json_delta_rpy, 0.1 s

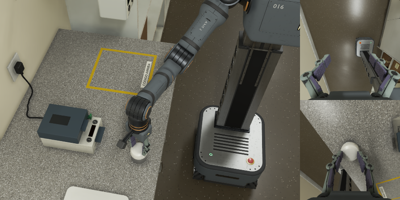R 581 -450 77, 1 -1 -100, -48 -88 0, 45. L 400 340 294, 0 0 -100, 0 -100 0, 106. Camera 1183 -308 1156, -60 -10 -79, -18 98 1

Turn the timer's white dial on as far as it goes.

{"right": {"grip": 0.39}}
